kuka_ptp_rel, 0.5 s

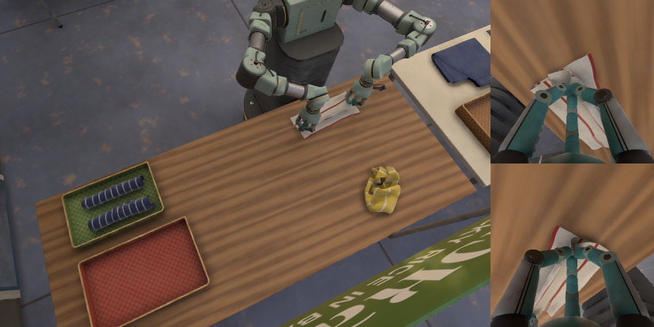R joints 106 38 -117 106 122 -83 -96, 483 -196 46, 0 0 -100, -100 -7 0, 2, tips 0 -9 144, 7 7 144, -7 4 144. L joints 91 26 -95 107 -122 103 53, 459 80 48, -1 0 -100, 100 7 -1, 0, tips 0 6 147, 3 -4 146, -11 -7 146. Torso joints 257. Base. Camera 962 -722 1203, -34 16 -93, 41 91 1

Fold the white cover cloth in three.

R: PTP_REL {A1 -2.67, A2 -1.77, A3 0.80, A4 -5.35, A5 -0.32, A6 0.22, A7 -3.12}
R: GRIP(0.0)
L: PTP_REL {A1 -1.23, A2 -0.97, A3 -0.94, A4 -5.35, A5 -0.14, A6 -1.73, A7 -3.49}
L: GRIP(11.6)
